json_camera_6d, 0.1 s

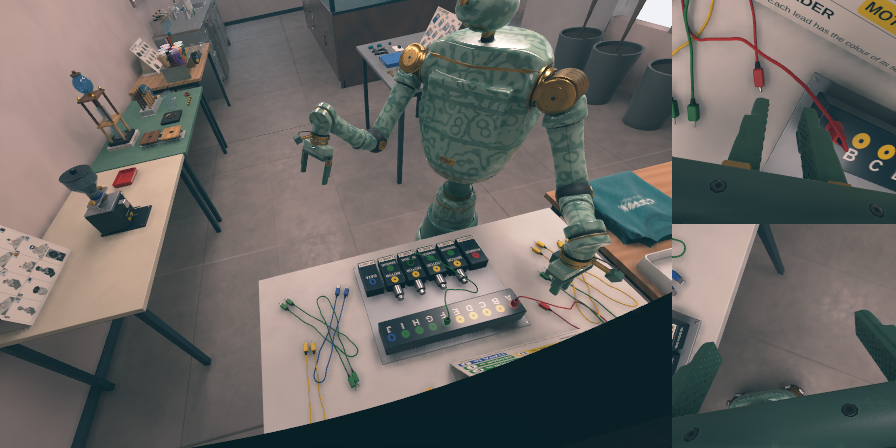R -82 -182 1108, -18 85 49, -69 -47 55, 110. L 634 181 849, 18 73 66, -90 39 -19, 26. Base. Camera 985, -13 -67 -73
{"right": {"position": [-0.082, -0.182, 1.108], "rotation": [-0.698, 0.242, -0.674, -0.693, -0.468, 0.549], "gripper": 0.110}, "left": {"position": [0.634, 0.181, 0.849], "rotation": [0.395, 0.558, -0.730, -0.900, 0.392, -0.188], "gripper": 0.026}, "base": [0.000, 0.000, 0.000]}

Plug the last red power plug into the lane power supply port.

{"right": {"position": [-0.082, -0.182, 1.107], "rotation": [-0.698, 0.242, -0.674, -0.693, -0.469, 0.548], "gripper": 0.110}, "left": {"position": [0.656, 0.200, 0.858], "rotation": [0.508, 0.656, -0.559, -0.857, 0.452, -0.248], "gripper": 0.026}, "base": [0.000, 0.000, 0.000]}
